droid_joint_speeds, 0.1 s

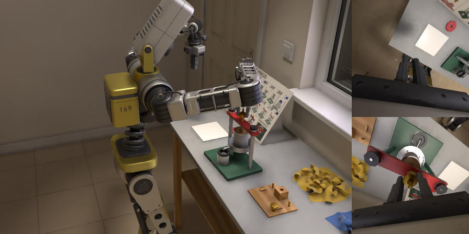R joints 106 27 -102 97 -77 84 -156, 441 -82 254, 1 0 -100, -70 72 0, 31. L joints 96 73 -74 113 -80 109 61, 370 335 322, 0 0 -100, 33 -94 0, 12. Torso joints 464. Base. Camera -305 -1435 1074, 27 83 -48, 95 -31 -1

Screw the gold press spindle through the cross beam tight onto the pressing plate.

[-0.04, 0.00, -0.02, 0.01, -0.04, -0.04, 0.01, 1.00, 0.00, 0.00, 0.00, 0.00, 0.00, 0.00, 0.00, 0.89, 0.000, 0.000, 0.000, 0.00]
